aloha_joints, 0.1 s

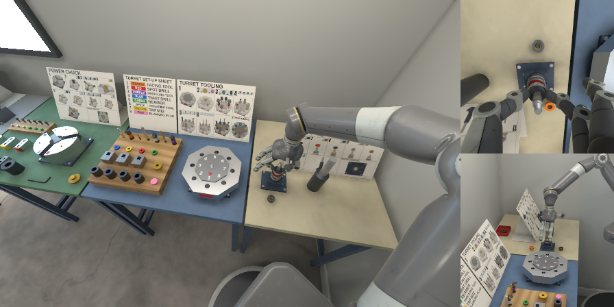R joints -7 37 47 103 -48 63 -71, 448 378 976, -2 3 -100, -51 86 4, 29, tips 0 -28 176, 30 94 176, 0 25 178, -30 95 177. Torso joints 775. Base. Head 46 52. Camera -8 211 1637, 43 44 -79, 72 -70 0
[-0.125, 0.649, 0.826, 1.797, -0.831, 1.096, -1.235, 0.19, 0.000, -0.028, 0.176, 0.030, 0.094, 0.176, 0.000, 0.025, 0.178, -0.030, 0.095, 0.177, 0.775, 0.000, 0.000, 0.000, 0.801, 0.908]

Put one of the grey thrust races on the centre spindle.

[-0.121, 0.641, 0.831, 1.793, -0.827, 1.107, -1.244, 0.22, 0.000, -0.030, 0.176, 0.030, 0.094, 0.176, 0.000, 0.028, 0.178, -0.030, 0.095, 0.176, 0.775, 0.000, 0.000, 0.000, 0.801, 0.908]
